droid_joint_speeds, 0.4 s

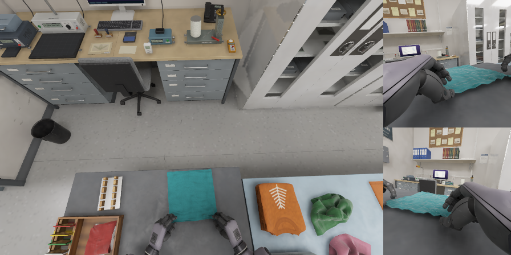R joints -44 10 76 149 -52 -124, 93 -121 829, 41 62 -67, 86 -1 52, 22, tips 15 29 124, 22 65 126, 5 65 125, -11 40 66, -27 38 60. L joints -45 6 77 147 -50 -127, 95 92 830, 43 -59 -68, -86 -3 -52, 21, tips 15 -29 124, 22 -65 126, 5 -65 126, -11 -40 66, -27 -38 60. Torso joints 641. Base. Camera 220 -2 1732, 41 -1 -91, -3 -100 0

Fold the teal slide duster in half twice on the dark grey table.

[-0.03, 0.00, -0.01, 0.02, -0.02, -0.02, 0.78, 0.000, 0.000, 0.000, 0.000, 0.000, 0.000, 0.000, 0.000, 0.000, 0.000, 0.000, 0.000, 0.000, 0.000, 0.000, -0.04, 0.00, -0.01, 0.01, -0.02, -0.02, 0.78, 0.000, 0.000, 0.000, 0.000, 0.000, 0.000, 0.000, 0.000, 0.000, 0.000, 0.000, 0.000, 0.000, 0.000, 0.000, 0.000, 0.000, 0.000, 0.000]
